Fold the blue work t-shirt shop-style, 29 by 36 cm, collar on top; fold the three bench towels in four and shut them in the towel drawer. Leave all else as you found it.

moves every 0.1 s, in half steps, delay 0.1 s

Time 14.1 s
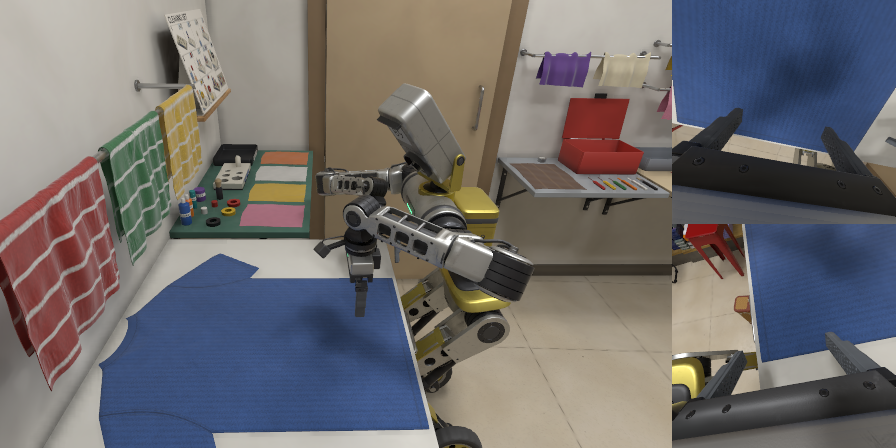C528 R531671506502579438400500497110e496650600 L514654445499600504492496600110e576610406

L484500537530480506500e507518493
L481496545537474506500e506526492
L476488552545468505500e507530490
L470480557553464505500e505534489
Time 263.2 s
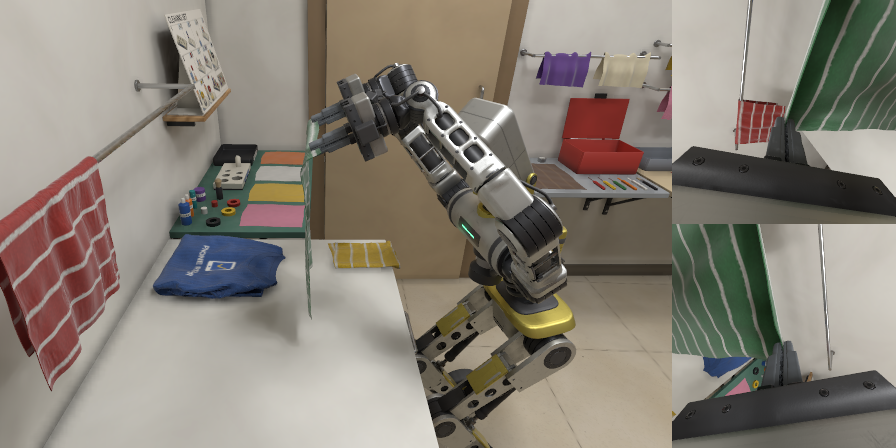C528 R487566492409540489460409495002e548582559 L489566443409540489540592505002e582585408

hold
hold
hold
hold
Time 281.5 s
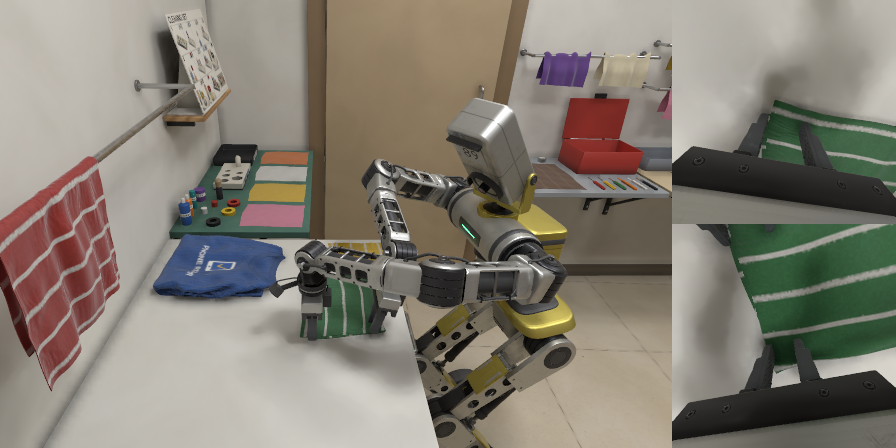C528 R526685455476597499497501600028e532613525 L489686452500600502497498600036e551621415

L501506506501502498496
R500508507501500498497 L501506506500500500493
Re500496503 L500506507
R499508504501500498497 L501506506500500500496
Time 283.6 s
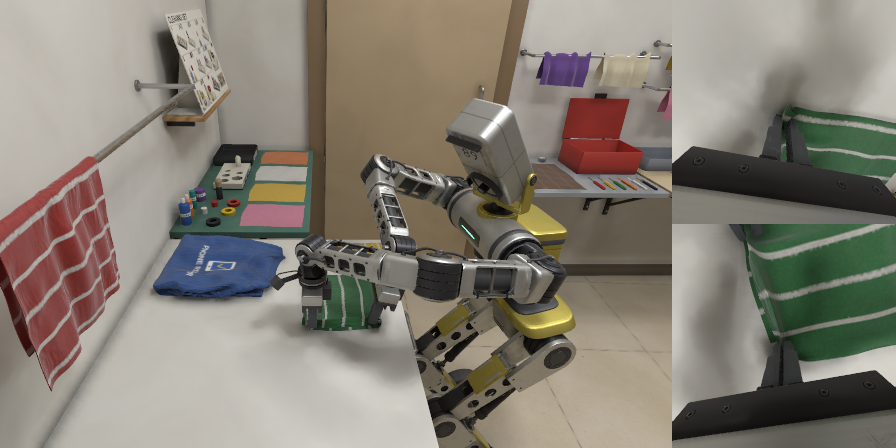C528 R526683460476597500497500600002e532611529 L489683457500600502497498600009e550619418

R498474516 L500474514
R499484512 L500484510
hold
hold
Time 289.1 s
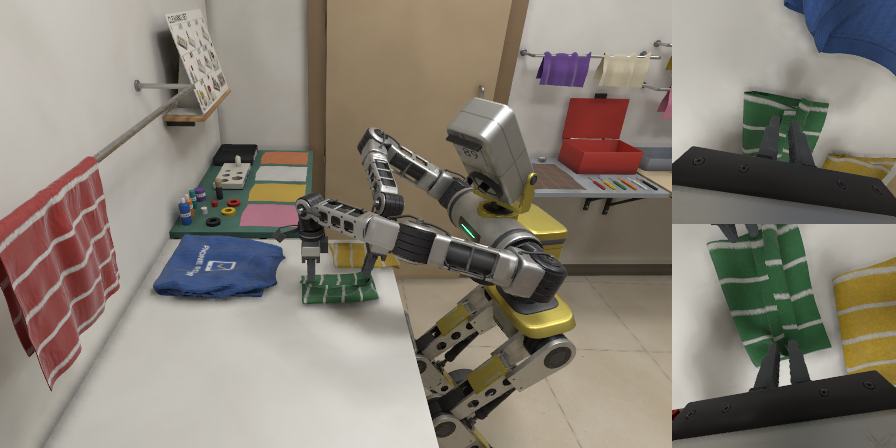C528 R523674497476597499497501600014e531604567 L486675492500600500497500600014e544619448

hold
hold
R499502492503500500500 L499502494
R498504482 L501506488502500501500
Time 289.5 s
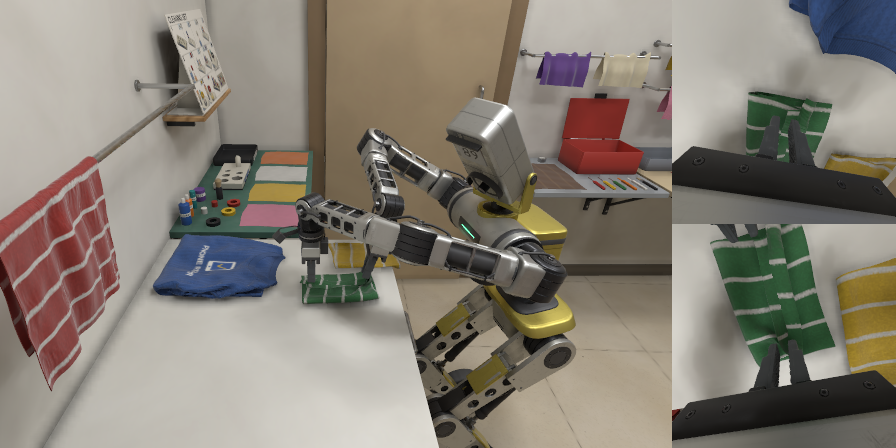C528 R523674496476597499497500600014e531604567 L486675491500600500497500600014e544619448

R497508473504500501500 L501510481504500501500
R499512470506500502500 L501512481507500500497e502494472
R498514474507500500500 L500516486e503498478
R499516484 L500518490504500501500
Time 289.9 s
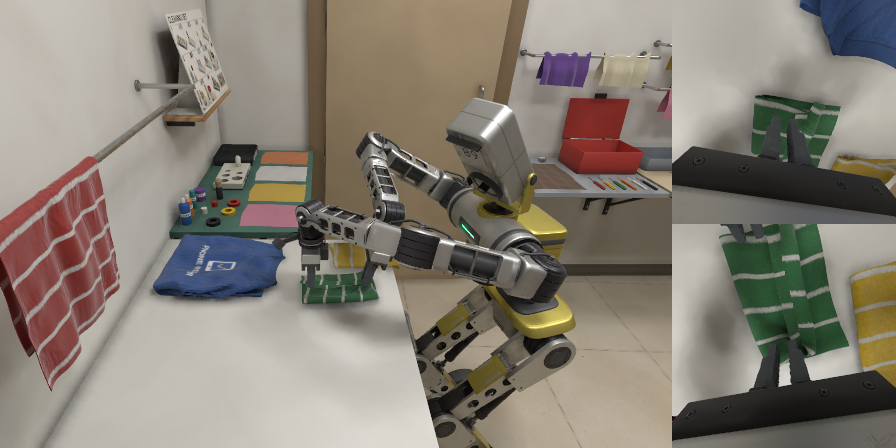C528 R523677490476597504497496600014e529605557 L486677487500600504497496600011e544618442

R499522494503500500500 L501522496
R501526498 L500526497
R500526500 L500526500
R500522500 L500522500
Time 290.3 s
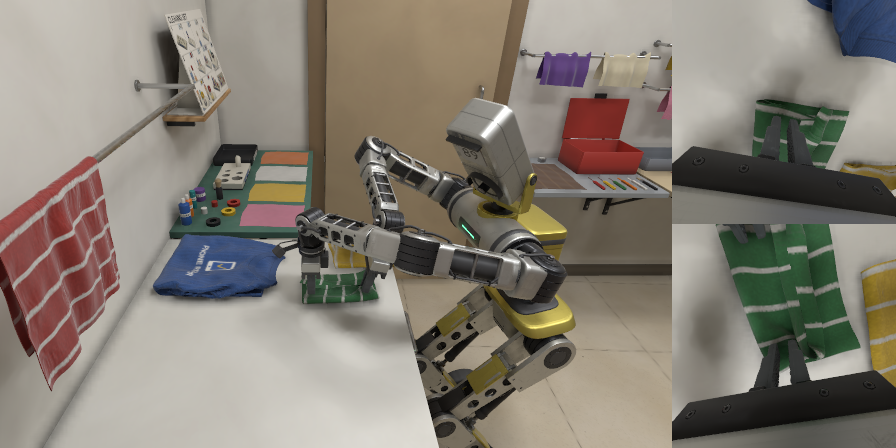C528 R523681489476597505497494600014e528606555 L486682486500600505497495600011e544620440

R500516500 L500516500
R500512500 L500512500500500500503
R500510500 L500508500
R500506500500500500506 L500506500500500500507
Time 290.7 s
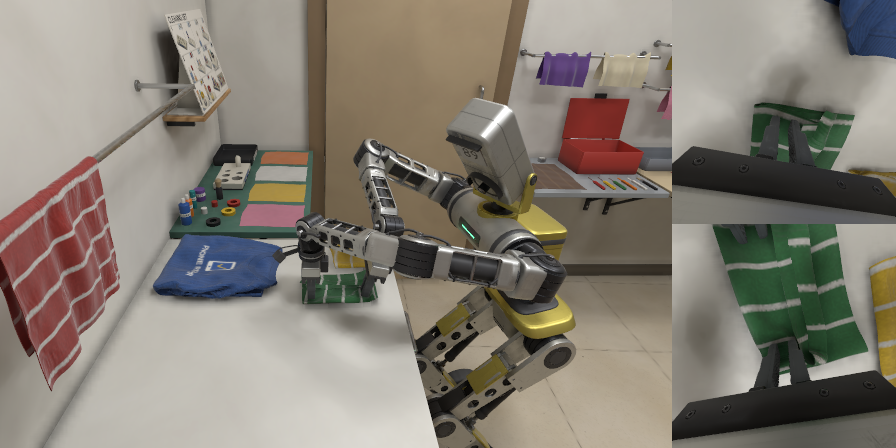C528 R522684489476597505497494600014e528608554 L486685486500600505497495600014e543622440

R500504503 L500506503
R501504506500500500507 L499506504501500498507
R500504507 L500506507
R499504509501500498506 L499506509500500500506
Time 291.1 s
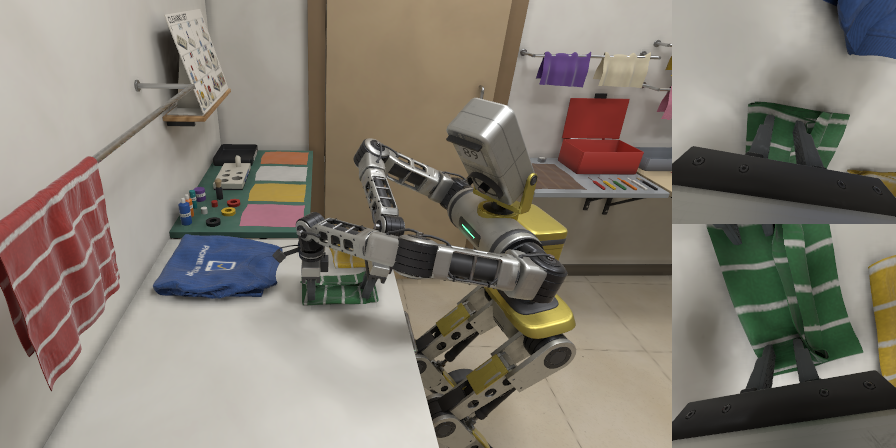C528 R523684489475597504497495600027e528608555 L486685487500600505497495600028e543622440

R499504512 L499506512
R499504512501500498507 L499506512501502498507
R499504512e503494507 L499504512
R500504510500500500506 L500506510501500498507
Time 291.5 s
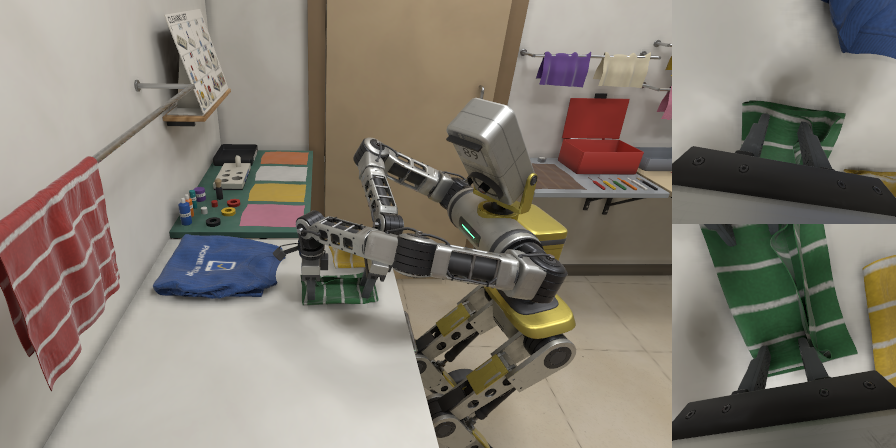C528 R522684491476597504497495600040e528608557 L486685489500600505497495600041e543623442

R500504510 L500506510
R499504509503498500507 L500506510502500501507
R499502509 L500504510
R500504510503500500506 L499504509501500498506
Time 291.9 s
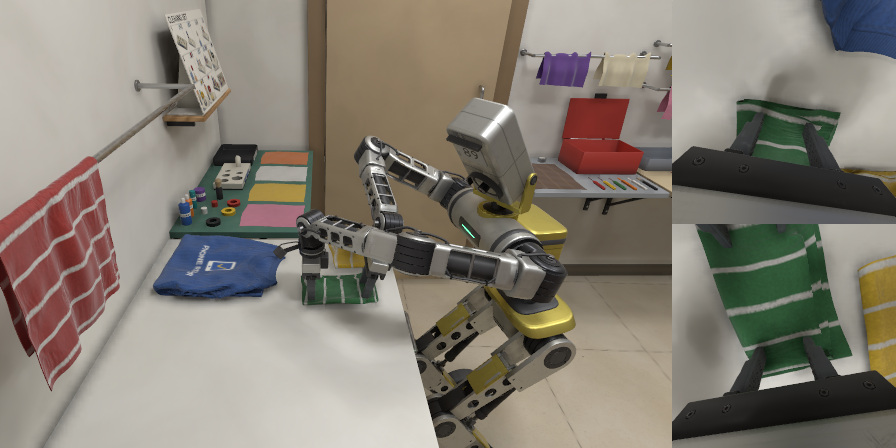C528 R522684493476597504497495600053e528607558 L486685491499600504497495600055e543623443

R499504512 L499504512
R499504512501500498507 L500504510503500500507
R500504510 L500504510
R499504509503500500506 L500506510503502500507
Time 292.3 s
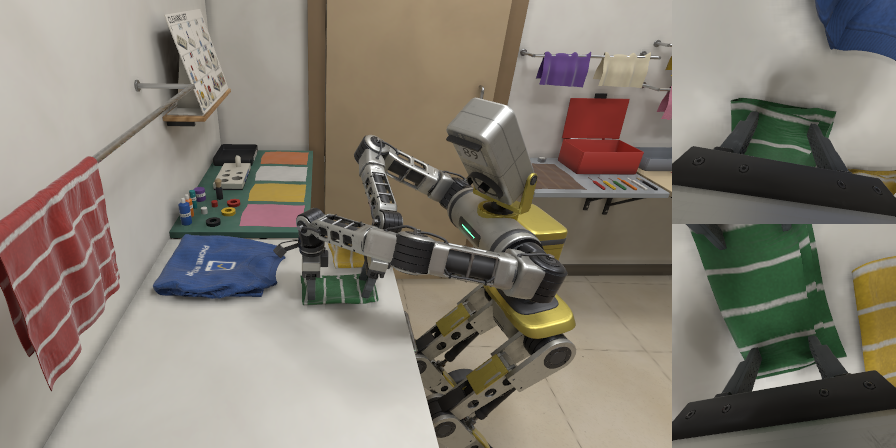C528 R522684495476597504497496600066e528607560 L486685492500600505497495600069e543623445

R499502509 L499506512
R500504510502500501506 L499506509501500498506
R499504512 L500504510
R499504512501500498507 L500504510503500500507
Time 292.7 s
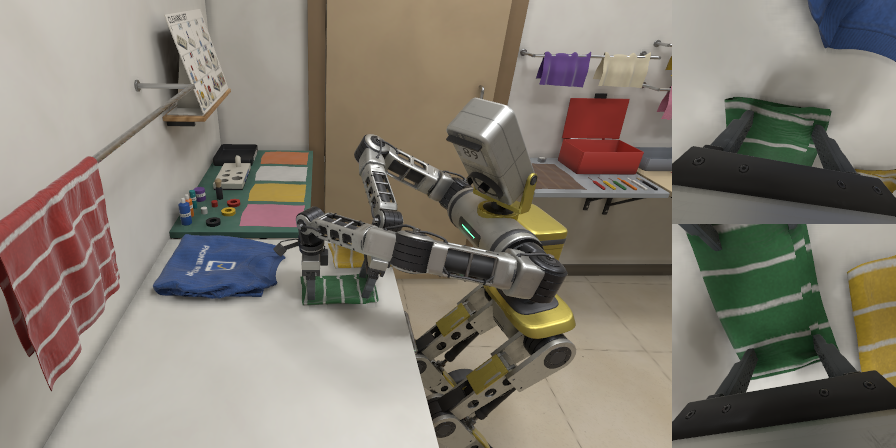C528 R522684496475597504497496600079e528607562 L486685494500600504497496600082e543624447

R500502510 L499504512
R499504509503500500506 L499506512502502501507
R499502509 L500506510
R500502510503500500507 L500504510501500498507
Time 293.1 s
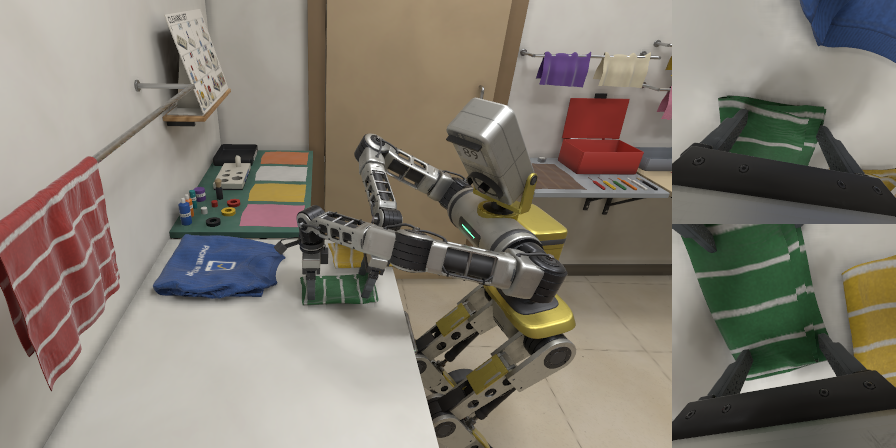C528 R522684498475597504497496600092e528607563 L486684496499600504497496600096e543624448

R500504510 L499504512
R500504510503500500503 L500504510503500500503
R499502509 L500504510
R500504507
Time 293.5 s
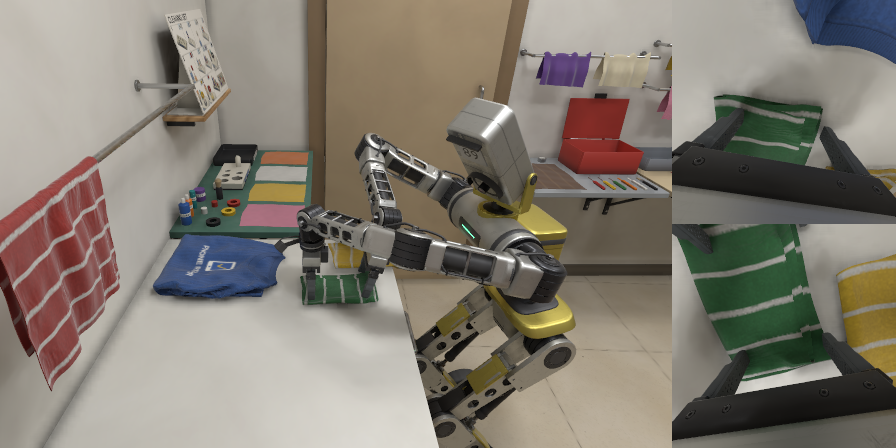C528 R522684499475597504497495600102e529607565 L486684497499600504497496600107e543624450

hold
hold
hold
R499496504 L500496503
R499488504501500498500 L499486502
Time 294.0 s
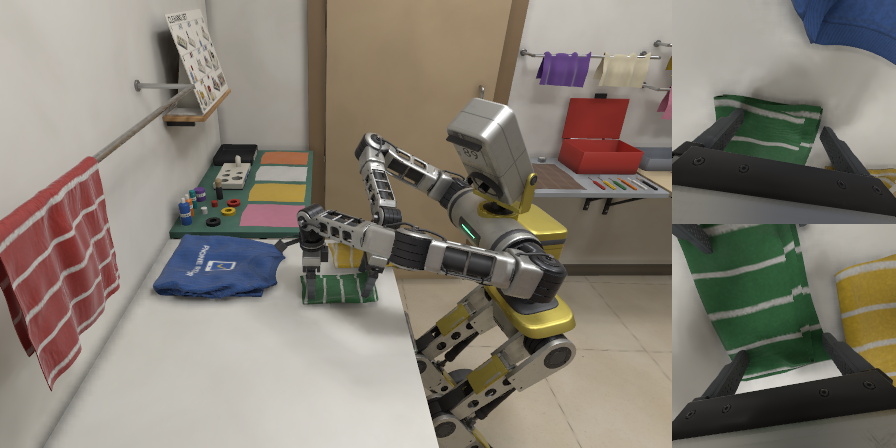C528 R522684500476597504497495600102e529607566 L486684498499600504497496600106e543624450

R499476502 L500476497
R498466503500498500495 L500470493501502498500
R498464510501488506500 L503472492498514499500e504482501
R496462524502480511493 L504480491497524500500e504482498
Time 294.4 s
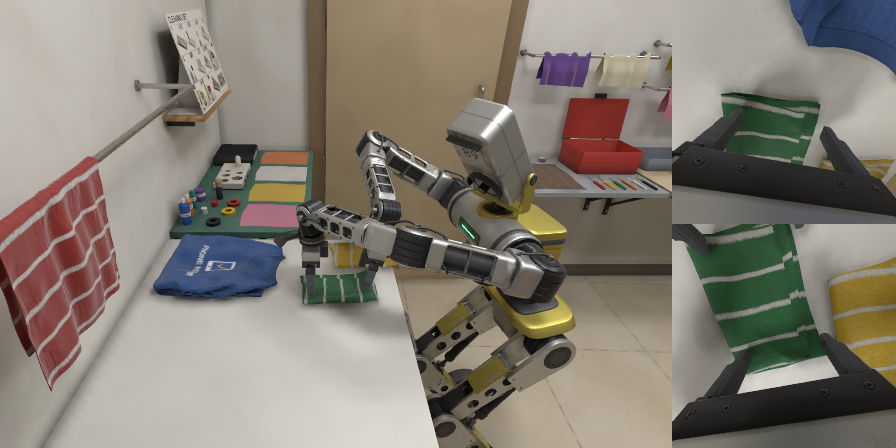C528 R522678501476597504496495600097e530605567 L486679497500600505499495600106e543623450

R493460541504476515500 L509484487497530500500
R492460556506474516493e532480566 L510486482497534500500
R492460563506472516500 L513488482497536500500
R490462564506472516495 L514492483497534500500
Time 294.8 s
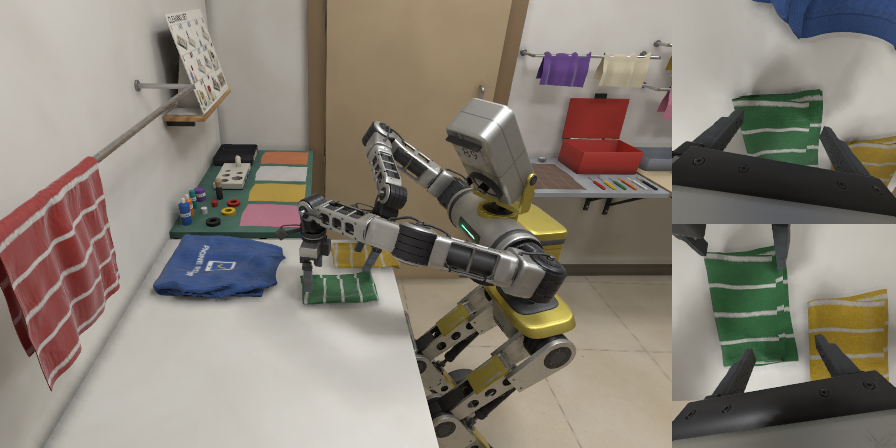C528 R521669511464593501478491597083e535602578 L488676494500600502522498597106e544619448

R487466557508472516500 L513496485497534500500
R485470548510474517496 L515498486499534502500
R481472541512476518500 L515500486500534500500
R475474539513476519496 L514500488500536500500
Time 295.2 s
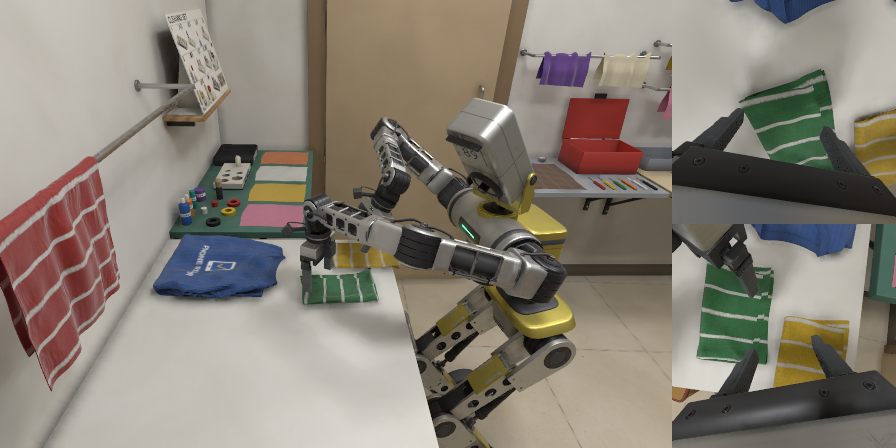C528 R518662522453588497460481590074e543602594 L491675490500600501547499588106e544617442

R469474537512476521500 L514502490500536500500e504494481
R466476535514478522497 L514502490500534500500e505490482
R463476532515478520500 L515500489500534500500e504494481
R458478529515476520496 L515500489500534500500
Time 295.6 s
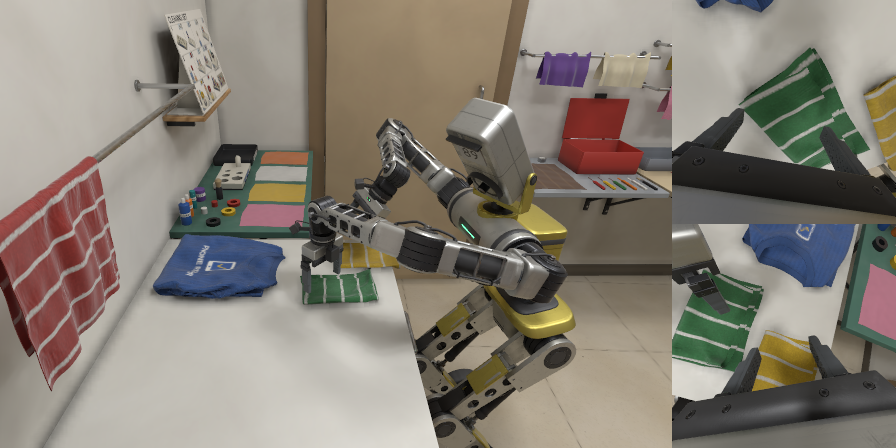C528 R510656531439579496448463577067e550606605 L495675488500600501571499570106e545616436

R457478523513476519500 L516502492500534500500
R459478517513476519496e520514524 L515502493500534500500
R460478511514478522500e516508519 L513502492500534500500
R462478505516480523497 L512502494500532500500
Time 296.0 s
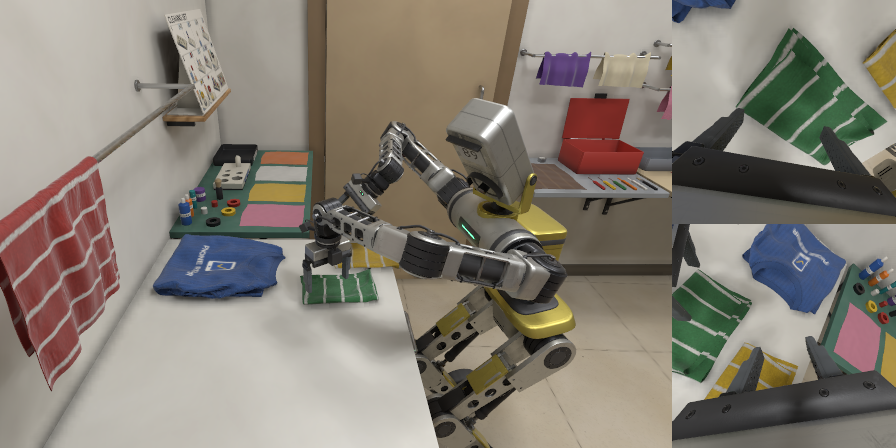C528 R502652535430571493442450564059e553609609 L497675486500600501585499552106e546616433

R463478501516482523500 L512504494500528500500
R462478498517484524497 L515504493500524500500
R462478498519484525500 L515506493500524500500
R462478498519484525497 L513508495500524500500
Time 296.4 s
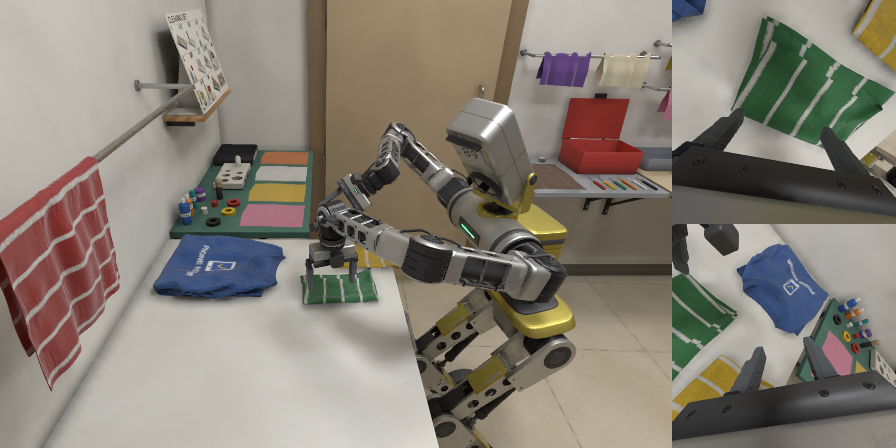C528 R494647535420559491445432549053e554611611 L500676485500600501594500534106e547617429

R461478500518484527500 L512508496500524500500
R461478500518486527497 L511508495500522500500
R462480498519486525500 L510508497500522500500
R462480498519486525500 L507510497500524500500e502500494
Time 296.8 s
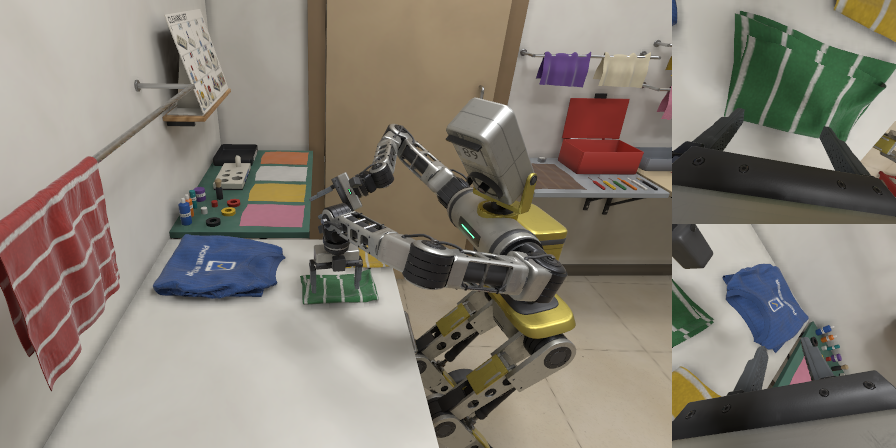C528 R485642535411543488455417532047e553612611 L503678484500600501599500516106e547618426

R462480498518486527500 L504510498500520500500
R463482496518486527497 L504510498500514500500
R461484492518490527500e490502493 L503512500500508500500
R462484485516492529500e483496483 L500512500
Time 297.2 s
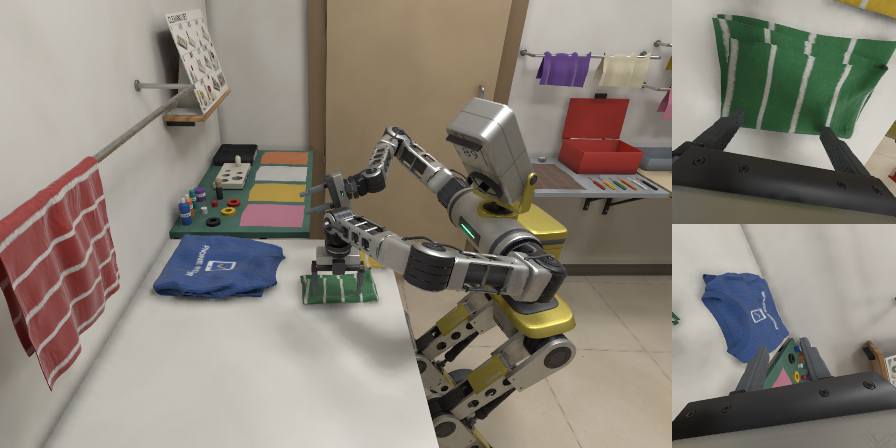C528 R477638534405527484471406516044e552614611 L504680483500600501600500503106e547618425

R462484478518492530500 L500514500
R464486475518492527500 L500514500
R470488476514494522500 L500512500
R480492483510496517500 L500508500
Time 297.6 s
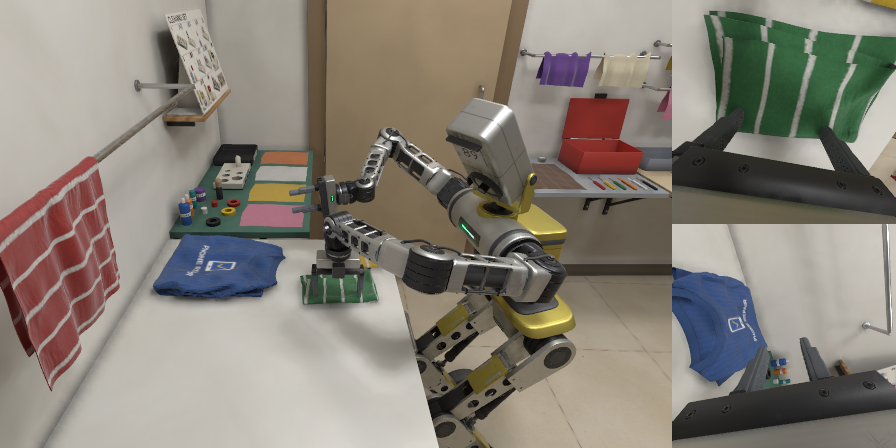C528 R469635529402509481490400502044e547614607 L504683483500600501600500502106e547620425

R489496492 L500504500
hold
hold
hold
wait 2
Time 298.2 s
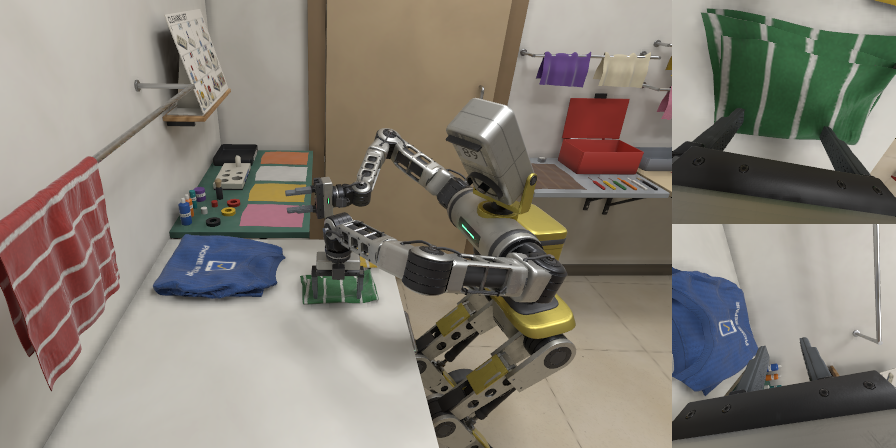C528 R467634528402505480496400498044e545614605 L504684483500600501600500502106e547621425

L500502500
L500504500
hold
L500502500
L500502500
hold
